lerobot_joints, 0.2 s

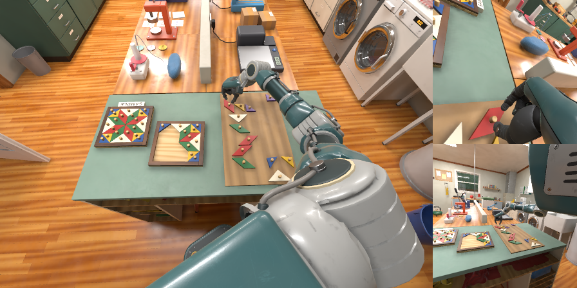R joints 28 46 -19 63 71 -56 -38, 595 -411 60, -1 0 -100, 91 41 -1, 11, tips 15 28 124, 15 65 125, 6 44 74, -10 40 66, -21 39 60. Torso joints 851. Base. Head -32 60. Camera 110 -41 695, 42 -26 -87, -52 -85 0
{"j1.pos": 28.2, "j2.pos": 46.5, "j3.pos": -18.9, "j4.pos": 63.5, "j5.pos": 71.0, "j6.pos": -56.1, "j7.pos": -38.4, "grip.pos": 11, "thumb_x.pos": 15.3, "thumb_y.pos": 28.3, "thumb_z.pos": 124.2, "index_x.pos": 15.5, "index_y.pos": 65.2, "index_z.pos": 125.2, "middle_x.pos": 6.3, "middle_y.pos": 43.5, "middle_z.pos": 73.9, "ring_x.pos": -9.8, "ring_y.pos": 40.3, "ring_z.pos": 66.4, "little_x.pos": -21.2, "little_y.pos": 38.7, "little_z.pos": 59.9, "t1.pos": 850.6, "forward.pos": 0.0, "left.pos": 0.0, "turn_left.pos": 0.0, "pan.pos": -31.6, "tilt.pos": 60.3}

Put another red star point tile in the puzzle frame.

{"j1.pos": 28.3, "j2.pos": 46.4, "j3.pos": -18.9, "j4.pos": 63.2, "j5.pos": 70.9, "j6.pos": -56.1, "j7.pos": -38.6, "grip.pos": 11, "thumb_x.pos": 15.4, "thumb_y.pos": 27.9, "thumb_z.pos": 124.2, "index_x.pos": 15.3, "index_y.pos": 65.5, "index_z.pos": 125.2, "middle_x.pos": 6.1, "middle_y.pos": 43.6, "middle_z.pos": 74.0, "ring_x.pos": -9.8, "ring_y.pos": 39.7, "ring_z.pos": 65.8, "little_x.pos": -20.9, "little_y.pos": 38.6, "little_z.pos": 59.9, "t1.pos": 850.6, "forward.pos": -0.2, "left.pos": -0.1, "turn_left.pos": 0.0, "pan.pos": -31.5, "tilt.pos": 60.3}
